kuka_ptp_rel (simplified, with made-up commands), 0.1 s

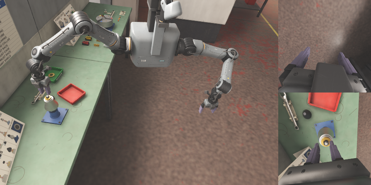R joints 149 30 117 92 22 46 144, 288 -714 1147, -1 0 -100, 24 97 0, 33. L joints -10 82 -11 119 -75 -18 117, 298 444 917, 0 0 -100, 0 -100 0, 94. Torso joints 497. Base. Camera 1147 -259 2043, -68 12 -72, 9 99 8

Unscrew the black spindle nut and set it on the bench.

; hold
